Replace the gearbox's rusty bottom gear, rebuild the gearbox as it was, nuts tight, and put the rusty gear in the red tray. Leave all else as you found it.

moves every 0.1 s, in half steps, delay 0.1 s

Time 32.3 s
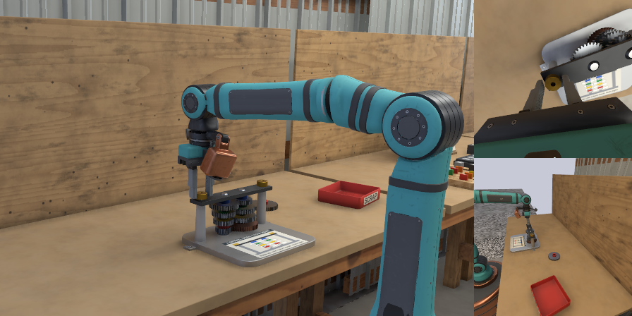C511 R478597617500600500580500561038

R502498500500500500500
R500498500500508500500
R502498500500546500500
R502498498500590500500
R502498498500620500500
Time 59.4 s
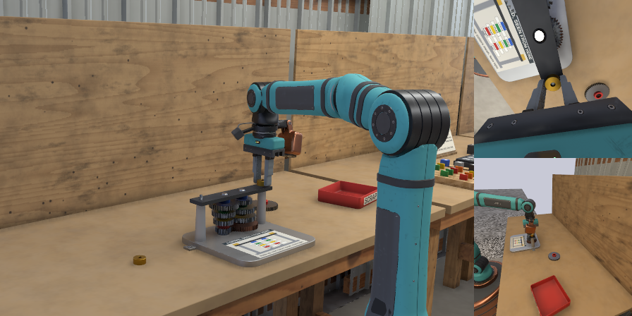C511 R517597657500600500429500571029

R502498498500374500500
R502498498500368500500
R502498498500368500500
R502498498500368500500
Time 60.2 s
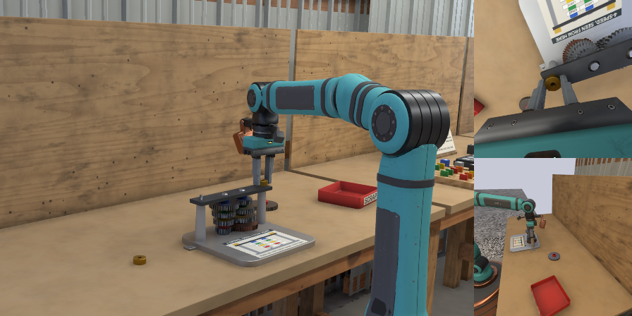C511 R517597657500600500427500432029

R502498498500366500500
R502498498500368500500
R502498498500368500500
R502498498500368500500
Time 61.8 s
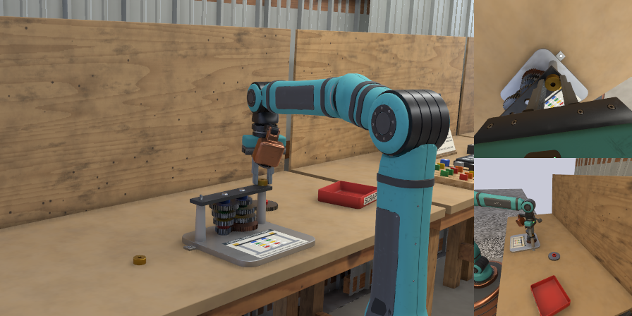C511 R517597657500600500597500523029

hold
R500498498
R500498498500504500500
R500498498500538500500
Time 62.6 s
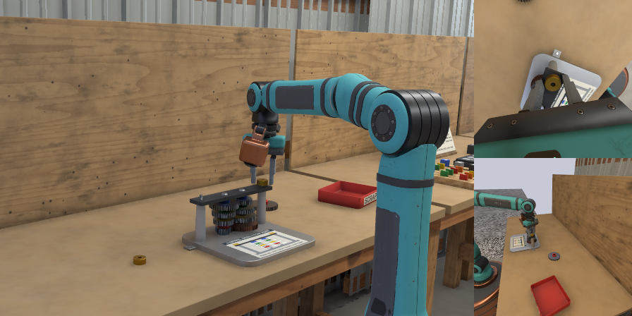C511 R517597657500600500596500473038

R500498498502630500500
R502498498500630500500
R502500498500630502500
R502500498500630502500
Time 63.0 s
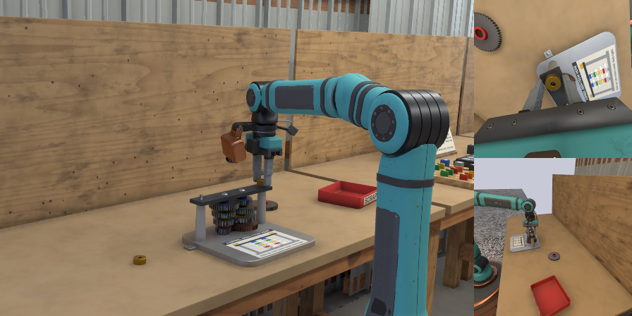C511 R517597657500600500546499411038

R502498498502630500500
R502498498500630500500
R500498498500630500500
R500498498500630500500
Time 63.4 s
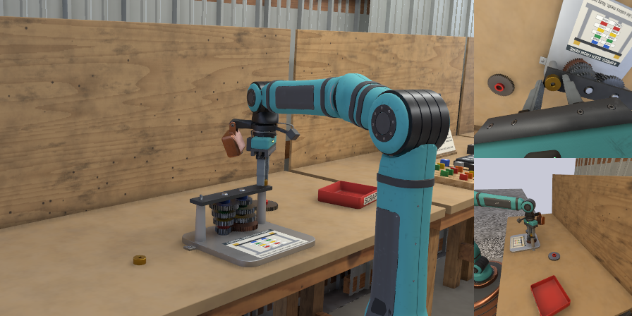C511 R517597657500600500466500406038

R500498498502630500500
R502498498502630500500
R502498498500630500500
R502498500500630500500
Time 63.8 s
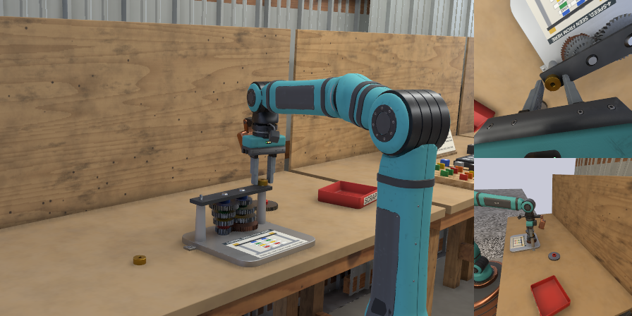C511 R517597657500600500408500461038

R500498500500630500500
R500498498500630500500
R500498498500630500500
R502500498500630500500
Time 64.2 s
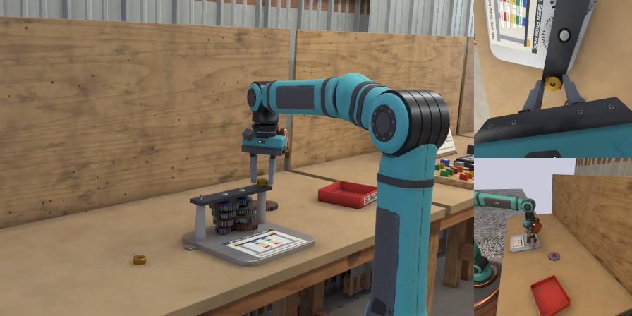C511 R517596657500600500409500541038

R502500498500630498500
R502498498500630498500
R500498498500630500500
R500498498500630500500
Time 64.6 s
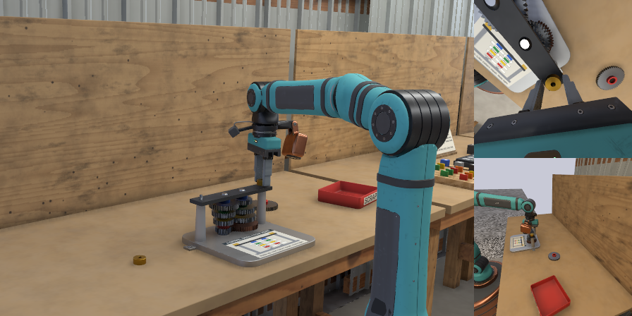C511 R517597657500600500459500591038

R502498498500630500500
R502498500500630500500
R502498500500626500500
R502500498500592500500
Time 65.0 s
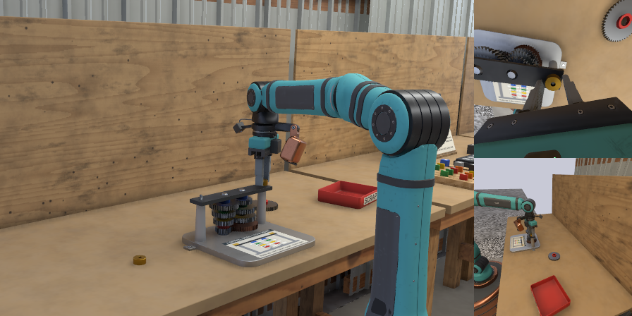C511 R517597657500600500539500592038

R500500498500548500500
R500498498500514500500
R500498498500502500462
R502498498
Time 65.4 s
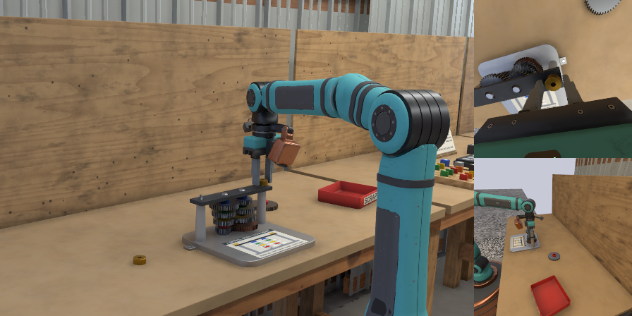C511 R517597657500600500573500569038

hold
hold
R502498498500496500500
R502498498500462500500
R502498498500418500500
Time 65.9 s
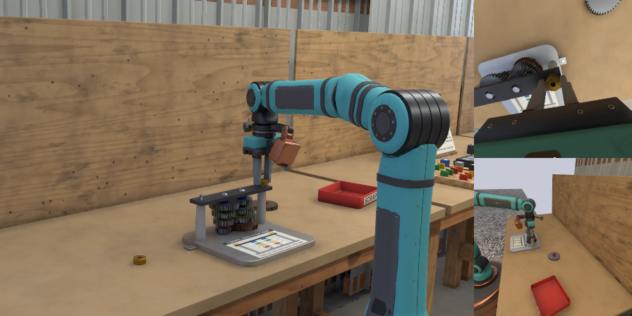C511 R517597657500600500572500570029

R502498498500382500500
R502498498500370500500
R502498498500368500500
R502498498500368500500
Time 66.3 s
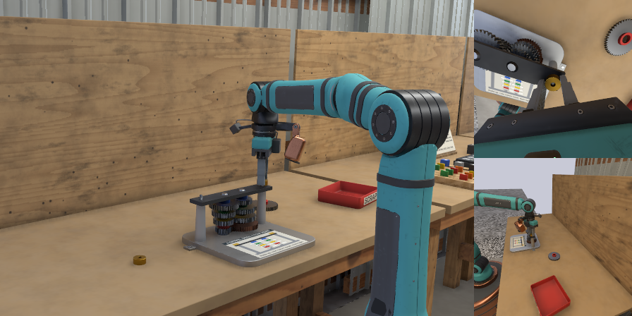C511 R517597657500600500509500600029

R502498498500368500500
R502498498500368500500
R502498498500368500500
R502498498500366500500
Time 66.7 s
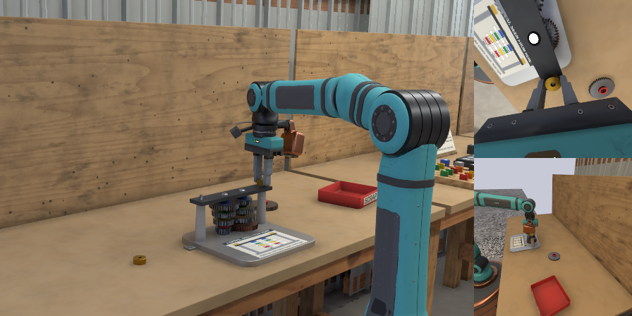C511 R517596657500600500432500573029

R502498498500366500500
R502498498500368500500
R502498498500368500500
R502498498500368500500
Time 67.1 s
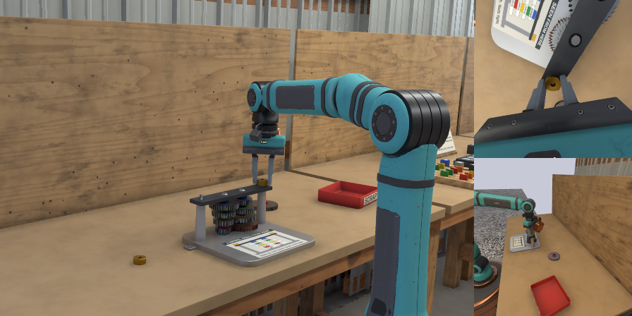C511 R517596657500600500400500499029

R502498498500368500500
R500498498500368500500
R500498498500368500500
R500498498500368500500
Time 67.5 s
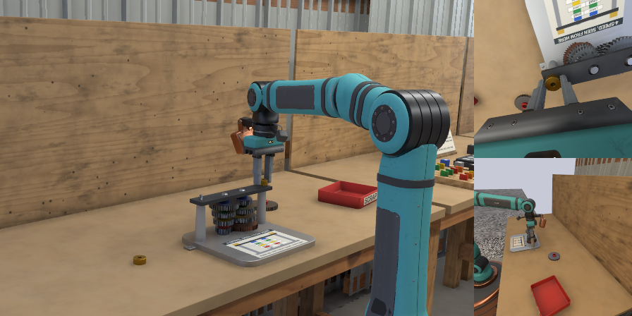C511 R517596657500600500434500425029

R500498498500368500500
R500498498500366500500
R500498498500366500500
R500496498500368500500
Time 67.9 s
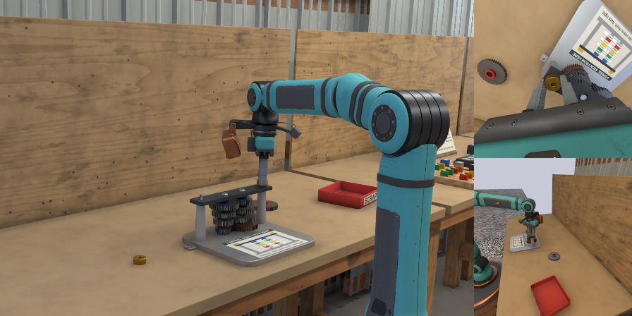C511 R517596657500600500512500401029

R500494498500368500500
R500494498500368500500
R500492498500368500500
R502492498500370500500
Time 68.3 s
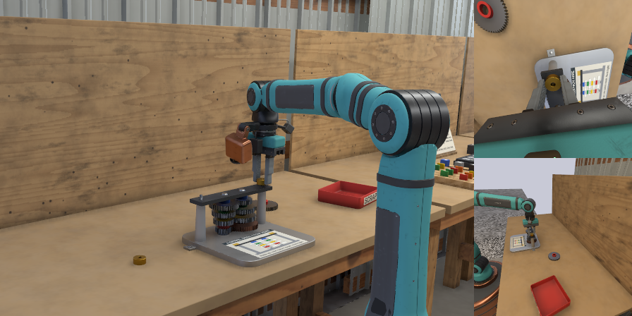C511 R517596657500600500582500442029

R502494498500406500500
R502496498500450500500
hold
hold
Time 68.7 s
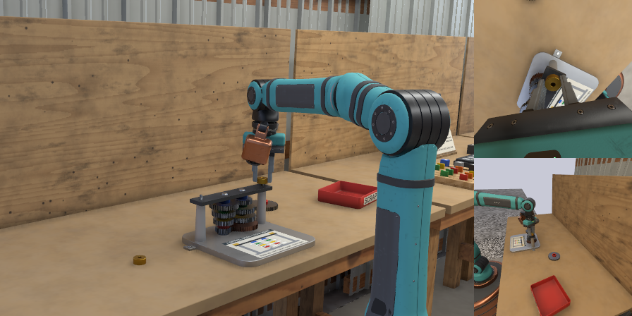C511 R517595657500600500600500491029

hold
R502488498
R506476501500502500500
R531464522500512500500
R561462546500522500500
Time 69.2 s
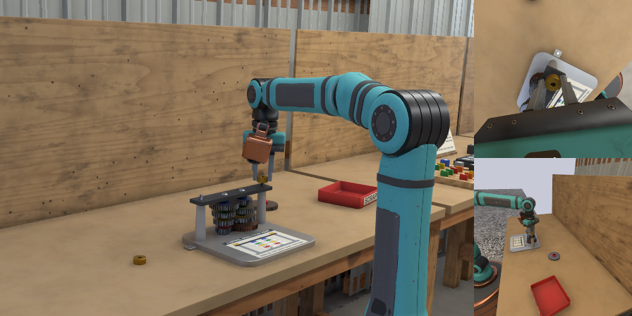C511 R517594657500600500600500491029

R585472565500530500500
R596484570500532500500
R598496572502534500500
R596504572502534498500
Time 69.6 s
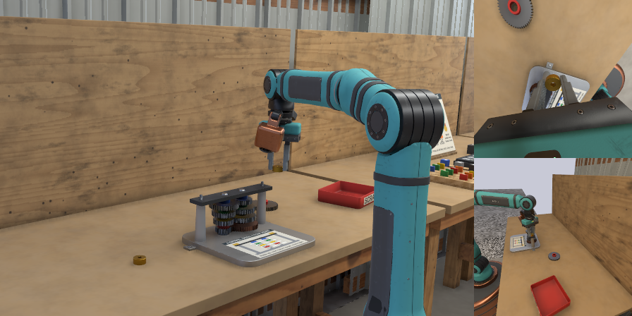C511 R528589665500600499598500478029

R592526568502534498500
R581554562500532498500
R563584546500532500500
R545602532502532500500
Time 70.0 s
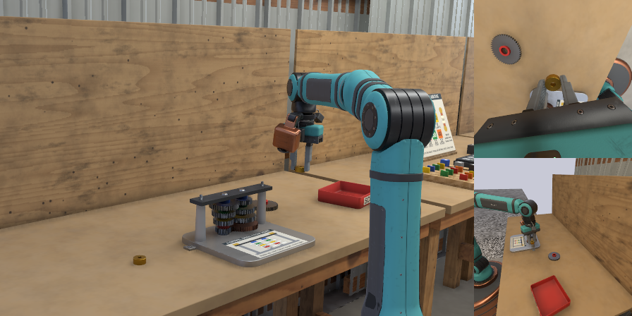C511 R546593680500600500590500455029

R529614518502534500500
R519614510502532500500
R509602505500528500500
R504584501500522500500
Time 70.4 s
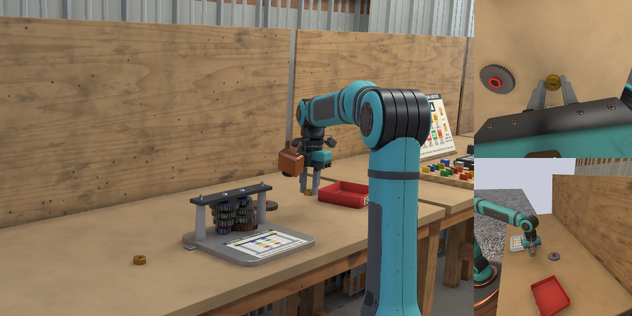C511 R553613685500600500578500438029

R502560500500514500500
R502540498
R499524496
R500512498
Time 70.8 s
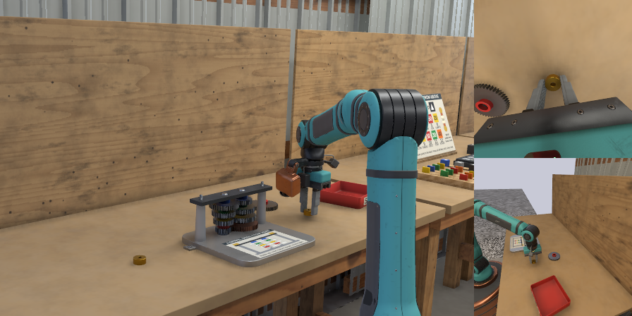C511 R553626686500600500571500430029

R500506498
hold
hold
R500500498500500500513
hold
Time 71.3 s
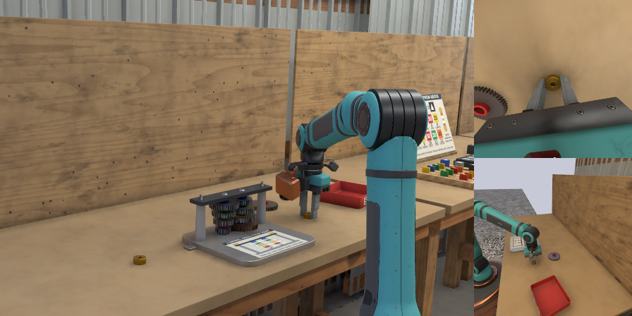C511 R553628686500600500571500430029

hold
hold
R501486496
R501464496
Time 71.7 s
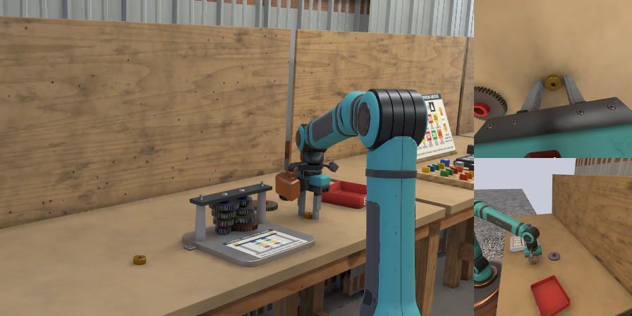C511 R553628686500600500571500430042

R499432496
R495400495
R488380489
R484374484
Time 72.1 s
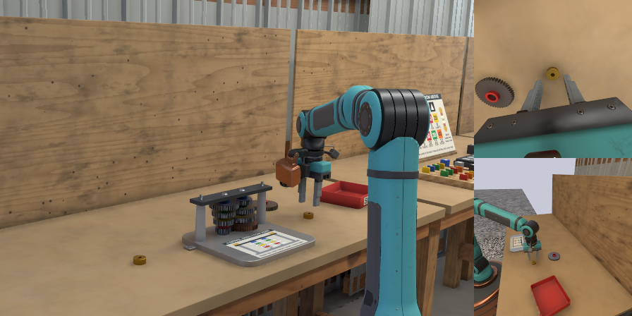C511 R553615685500600500571500430042

R472380475500500500516
R459388463
R440410447
R422440432
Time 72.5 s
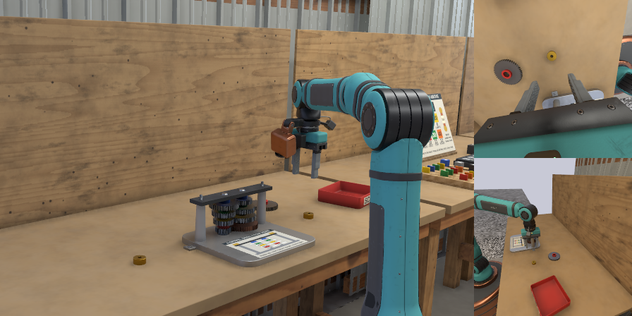C511 R547594680500600500571500430058

R411470421
R404488416
R404498414
R404500414
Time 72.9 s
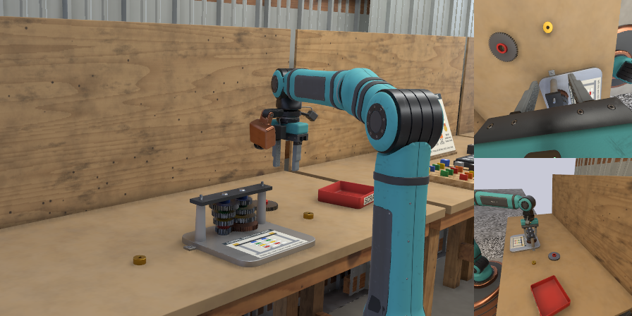C511 R531588666500600500571500430058

R404500414
R402500414
R402500416
R402504416
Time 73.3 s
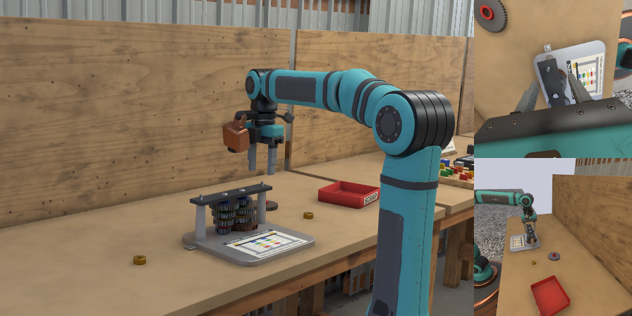C511 R513588651501600500571500430058

R413508425
R433516438
R458518461
R479512481
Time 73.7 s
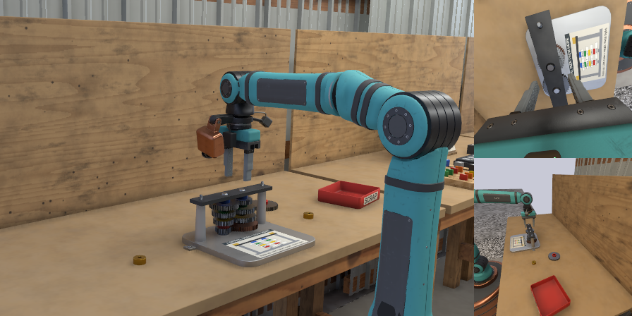C511 R499590638501600500571500430058

hold
hold
hold
R502522500
R502542500
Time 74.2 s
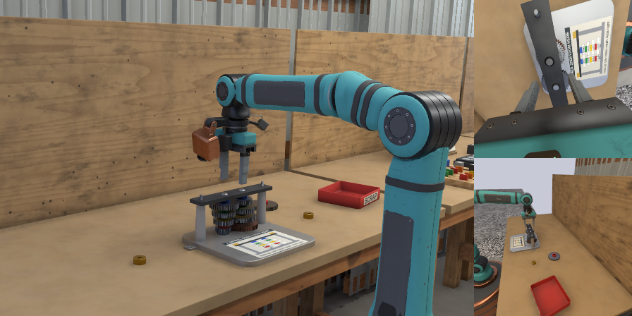C511 R497591637500600500571500430058

R502548500
R502536498
R502520498
R502512498
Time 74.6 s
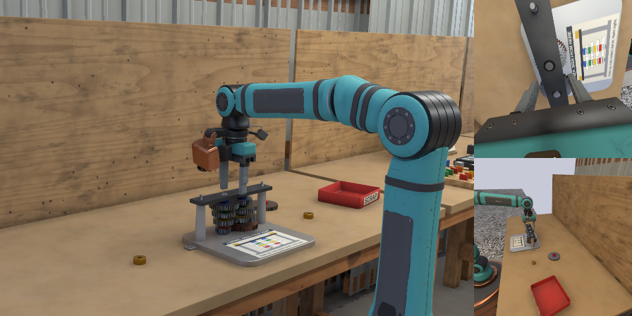C511 R497598637500600500571500430058

R502506498
hold
hold
R500498500500500500460
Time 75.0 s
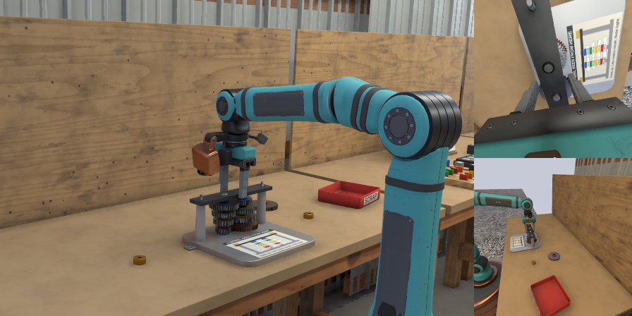C511 R497600637500600500571500430058

R500498500500500500460
R500498500500500500460
R502498498500500500490
R502496498500500500490
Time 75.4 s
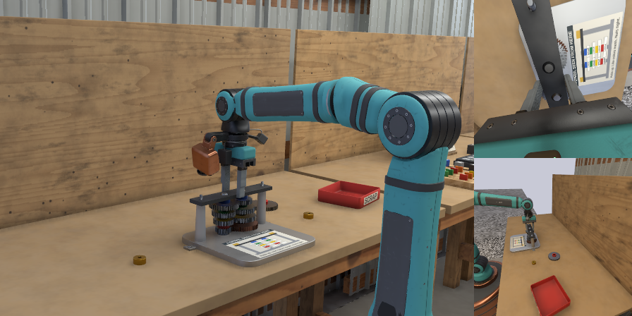C511 R497600637500600500571500430044

R502490498500500500490
R502478498
R502462498
R496448503
R474442520
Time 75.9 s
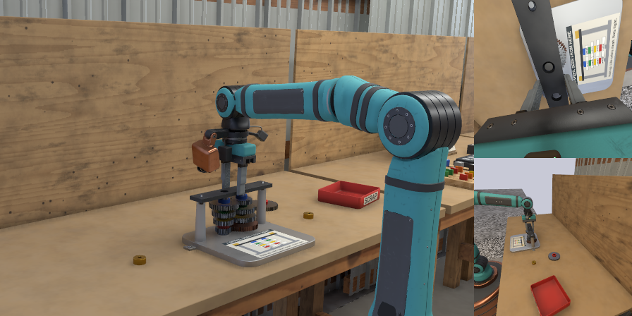C511 R497597637500600500571500430044

R447444541
R423462559
R414478568
R411492570
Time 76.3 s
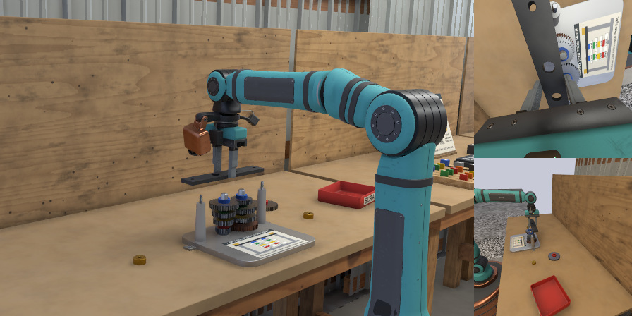C511 R489588643500600500571499430044

R409498571
R408504569
R412514566
R421538561
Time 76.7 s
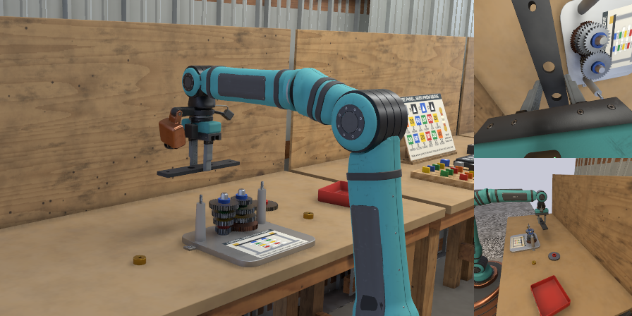C511 R472588656500600499571499430044

R434564551
R453590539
R467602525
R480610515
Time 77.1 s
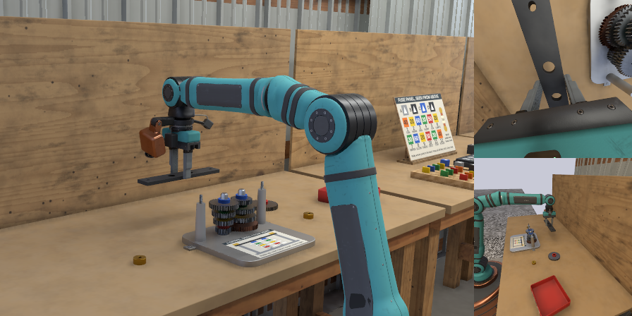C511 R460596665500600499571499430044

R489608508
R496596503
R498578500
R500556498
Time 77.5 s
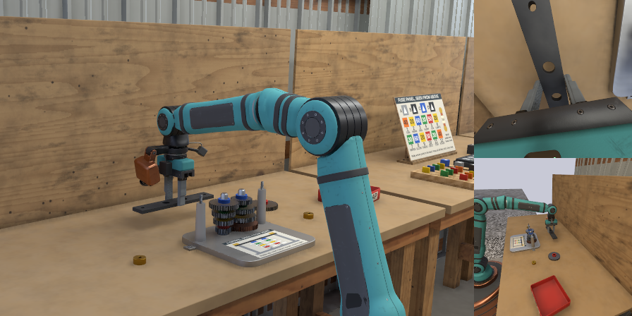C511 R456618669500600500571499430044

R500538498
R502522498
R502512498
R502504500
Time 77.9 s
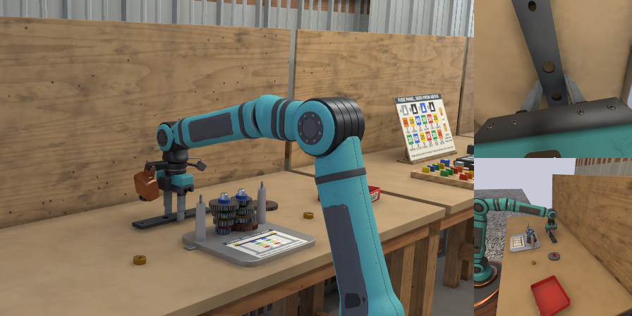C511 R456627669500600500571500430044

hold
hold
R500500498500500500514
hold
hold
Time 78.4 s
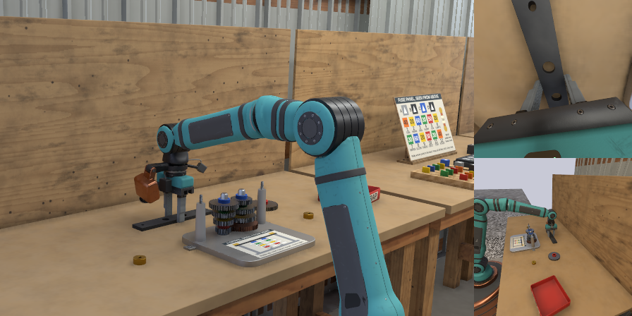C511 R456628669500600500571500430045

R502498500
R502490500500504500500
R502476500502512500500
R502456498502522500500
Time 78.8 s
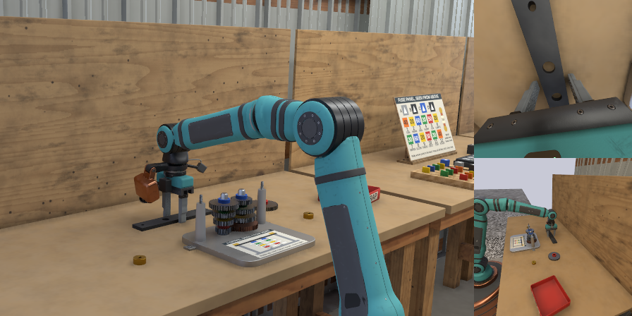C511 R456628669500600500570500429058

R503436496500534500500
R505424493500540500500
R507420493500544500500
R509420491500544500486
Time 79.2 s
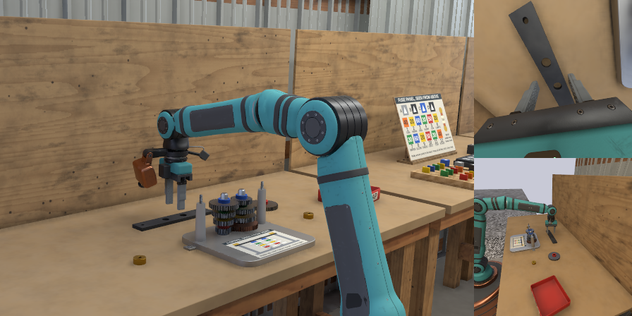C511 R457616668500600500554500416058

R511420488500546500500
R516420482500546500500
R521422477500546500500
R528430470500544500500
